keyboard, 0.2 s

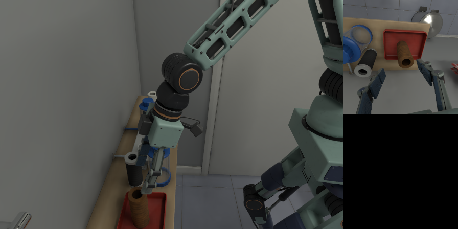R -72 427 377, -33 94 -10, 27 -1 -96, 85. Base. Camera 611, 0 55 84, 100 0 0

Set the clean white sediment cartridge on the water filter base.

> a8 r27 w38 e4
